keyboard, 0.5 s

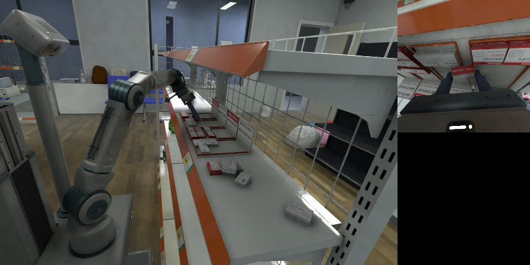R 1 292 957, 56 81 -16, -7 25 97, 53. Base. Camera 1280, 2 38 93, 100 -5 0

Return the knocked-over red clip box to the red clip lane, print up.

> f2 s1 x14
